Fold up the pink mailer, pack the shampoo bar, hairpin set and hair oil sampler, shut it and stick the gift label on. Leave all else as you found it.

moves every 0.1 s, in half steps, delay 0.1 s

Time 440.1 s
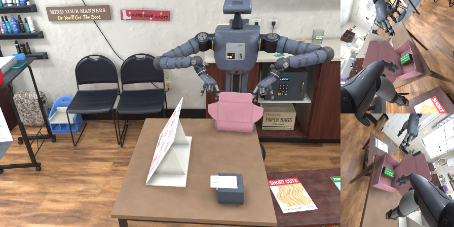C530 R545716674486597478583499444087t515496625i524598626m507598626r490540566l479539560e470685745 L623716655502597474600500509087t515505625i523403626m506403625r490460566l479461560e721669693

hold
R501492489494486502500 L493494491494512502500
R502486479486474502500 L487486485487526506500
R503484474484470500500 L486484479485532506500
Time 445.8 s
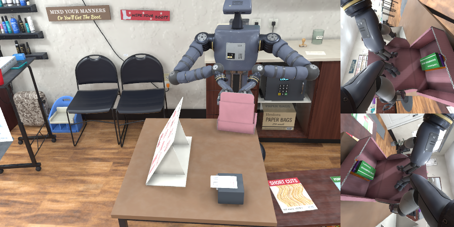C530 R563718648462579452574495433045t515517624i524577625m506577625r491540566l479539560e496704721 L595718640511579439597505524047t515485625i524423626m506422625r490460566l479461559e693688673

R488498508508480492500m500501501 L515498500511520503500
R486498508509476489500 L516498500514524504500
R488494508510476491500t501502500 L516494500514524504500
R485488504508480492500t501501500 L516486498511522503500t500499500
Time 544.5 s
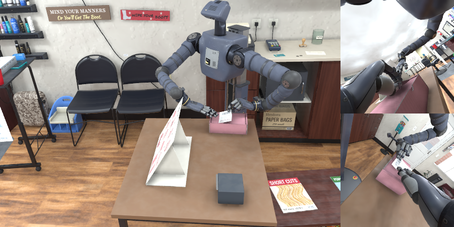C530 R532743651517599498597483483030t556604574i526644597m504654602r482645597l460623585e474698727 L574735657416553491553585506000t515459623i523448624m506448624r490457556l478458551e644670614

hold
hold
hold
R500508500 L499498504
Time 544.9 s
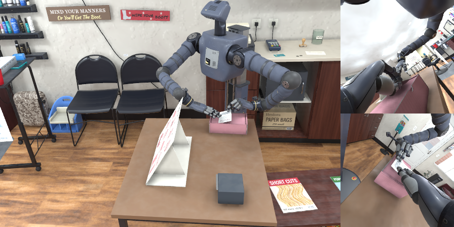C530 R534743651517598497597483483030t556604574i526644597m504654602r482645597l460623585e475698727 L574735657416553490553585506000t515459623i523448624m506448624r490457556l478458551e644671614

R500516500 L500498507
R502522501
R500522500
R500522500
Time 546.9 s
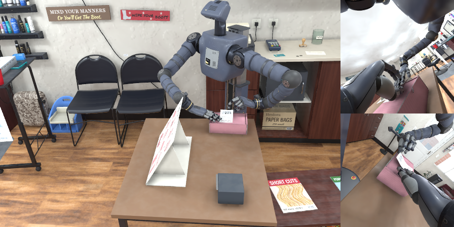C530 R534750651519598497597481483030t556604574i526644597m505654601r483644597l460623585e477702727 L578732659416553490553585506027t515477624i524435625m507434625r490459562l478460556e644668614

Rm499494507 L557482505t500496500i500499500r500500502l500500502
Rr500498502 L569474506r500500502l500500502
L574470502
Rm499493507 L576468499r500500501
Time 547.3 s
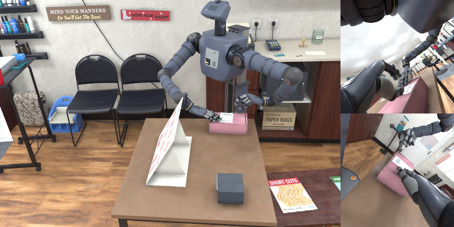C530 R534750651519598497597481483030t556604574i526644597m505654601r483644598l460623585e477702727 L592727661416553490553585506026t515474624i524434625m507433625r490459565l478461559e645663614

Rm499493507r500500501 L574468498
L571470496
Rr500499501 L561476496
Rm499493507r500499501 L546482497
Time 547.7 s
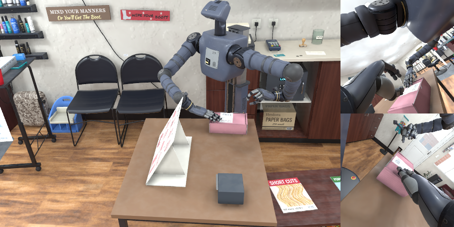C530 R534750651519598497597481483030t556604574i526644597m505654601r483644598l460623585e477702727 L608721660416553490553585506026t515474624i524433625m507433625r490459565l478461559e644660613

Rm498493508 L526490498
Rr499500500
hold
hold
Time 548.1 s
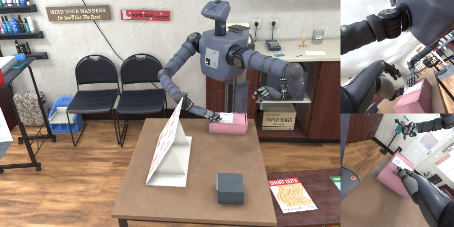C530 R534750651519598497597481483030t556604574i526644597m504654601r482644598l460623585e477702727 L613719660416553490553585506026t515474624i524433625m507433625r490459566l478461559e644659613

hold
Rr500500499
hold
L497502501
hold
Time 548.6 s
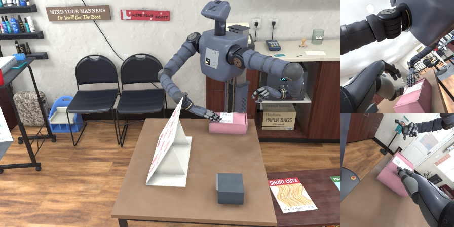C530 R534750651519598497597481483030t556604574i526644597m504654601r482644597l460623585e477702727 L613719660416553490553585506026t515474624i524433625m507433625r490459566l478461559e644660613

Rr501500501 L498500499
Rm499492508
Rr500501500
R496504499
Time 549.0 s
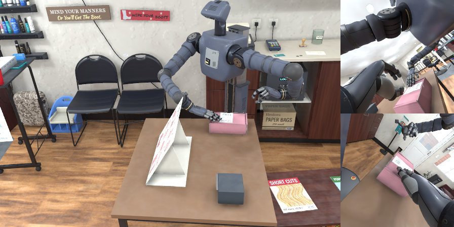C530 R534750651519598497597481483030t556604574i526644597m504654602r482645597l460623585e477702727 L613719660416553490553585506026t515474624i524433625m507433625r490459566l478461559e644660613

R493504500
R488504499r500499500
R485504497m499492508
R487504498501502503500
hold
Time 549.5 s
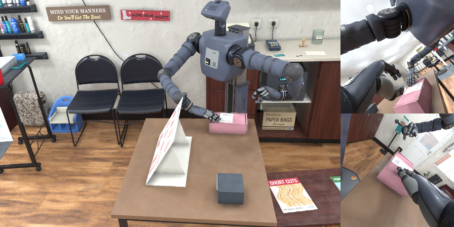C530 R533750650519598497597481483030t556604574i526644597m505653602r482644597l460623585e477702727 L613719660416553490553585506026t515474624i524433625m507433625r490459566l478461559e644660613

hold
hold
R501488498
R512474501
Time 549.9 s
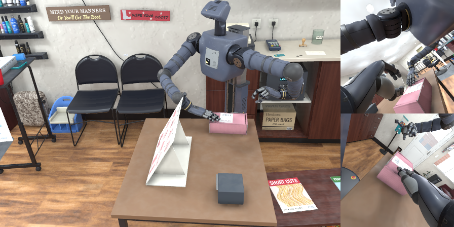C530 R533749651519598496597481483029t556604574i526644597m504652603r482644597l460623585e476701727 L613719660416553490553585506026t515474624i524433625m507433625r490459566l478461559e644660613

R539478503
R566490507m500503497
R559504506m501506494
R538516502m501507493
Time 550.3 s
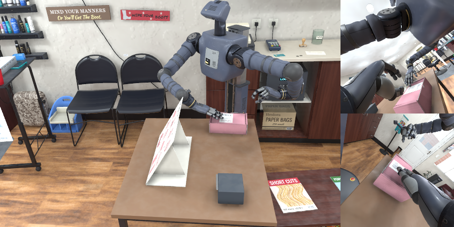C530 R542746651518598497597482483027t556604574i526644597m503648607r482644597l460623585e478701725 L613719659416553490553585506026t515474624i524433625m507433625r490459566l478461559e644660613

R516520499
R503516499
R496510499
R491506499
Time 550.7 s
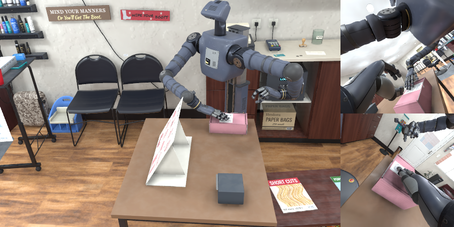C530 R545750651518598497597482482030t556604574i526644597m504654601r482644597l460623585e480703725 L613719659416553490553585506026t515474624i524433625m507433625r490459566l478461559e644659613

R489502498
R489502498m500498503r500501500
Rr500500501
Rm499497503
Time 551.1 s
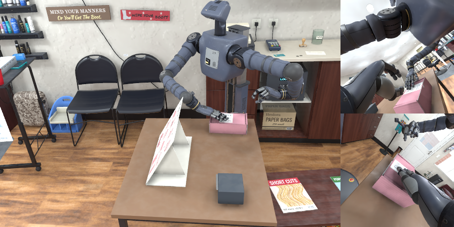C530 R543750651518598497597482483031t556604574i526644597m505656599r482646596l460623585e480703725 L613719659416553490553585506026t515474624i524433625m507433625r490459566l478461559e644660613

Rm499496504
hold
hold
R496508499m499496504e497494498
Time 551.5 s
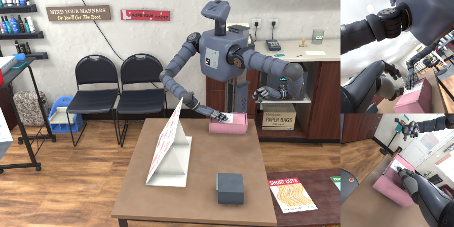C530 R543750651518598497597482483030t556604574i526644597m505655600r482645597l460623585e480703725 L613719660416553490553585506026t515474624i524433625m507433625r490459566l478461559e644660613

R496514499r500499501
Ri501501499
R497506501i501501499m499496505
R499490504m499494508r500497503
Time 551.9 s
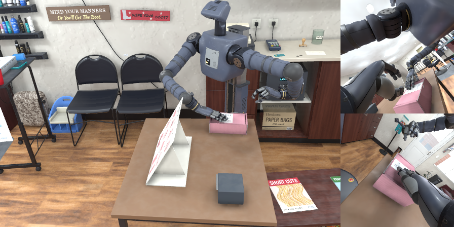C530 R543751651519598496597481483032t556604574i527645595m505656598r482646596l460623585e479703725 L613719660416553490553585506026t515474624i524433625m507433625r490459566l478461559e644660613

R501474513m499493508
R506474533
R511486551m501500500r500501499
R510502548m501504496
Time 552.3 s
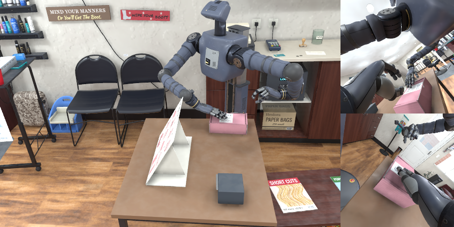C530 R544747656518598497597482482028t556604574i527645595m504649606r482643599l460623585e475702729 L613719659416553490553585506026t515474624i524433625m507433625r490459566l478461559e644660613

R508516535
R505524518
R502526508
R501518503
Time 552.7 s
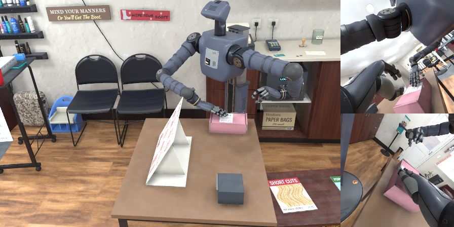C530 R545750662518598497597482482031t556604574i527645595m504654601r482645597l460623585e474705733 L613719659416553490553585506026t515474624i524433625m507433625r490459566l478461559e644659613

hold
Rm500497504
Rm500496505r500498502
hold
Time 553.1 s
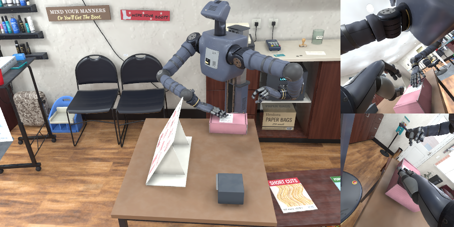C530 R545751662519598496596480482032t556604574i527645595m504656599r482646596l460623585e474705734 L613719660416553490553585506026t515474624i524433625m507433625r490459566l478461559e644660613

Rm501496505r501498503
R500498500m501495505
R497460501m501495506r501498503
R491420503m501495506e475452490
R469406513m500499501r499500500e463444504
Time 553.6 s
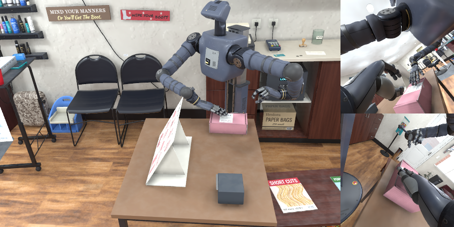C530 R544742662518598497597482482029t556604574i527645595m505651604r483644599l460623585e472700733 L613719659416553490553585506026t515474624i524433625m507433625r490459566l478461559e644659613

R450416524m500502498r500501499e458450522
R432430531e458462539
R424440533
R432452528
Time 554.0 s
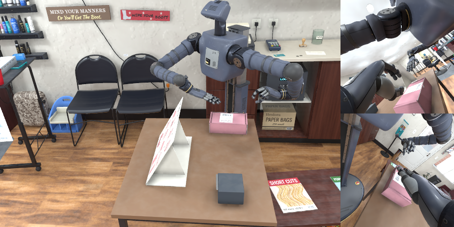C530 R531726669517598496597482482030t556604574i527645595m505653602r483645598l460623585e463692741 L613719659416553490553585506026t515474624i524433625m507433625r490459566l478461559e644659613

R449466521
R473482511
R492494504
hold
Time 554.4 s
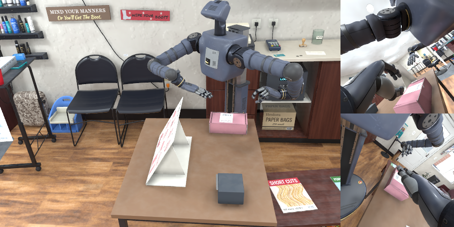C530 R524721672518598497597482482030t556604574i527645595m505653602r483645598l460623585e460689745 L613719659416553490553585506026t515474624i524433625m507433625r490459566l478461559e644659613

hold
hold
hold
hold
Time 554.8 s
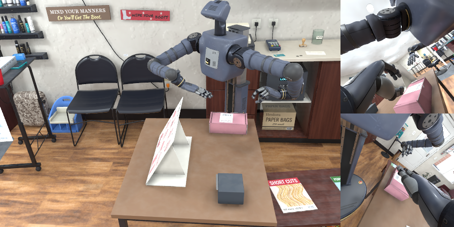C530 R524721672517598497597482482030t556604574i527645595m505653602r483645598l460623585e460689745 L613719659416553490553585506026t515474624i524433625m507433625r490459566l478461559e644659613

hold
hold
R500500500
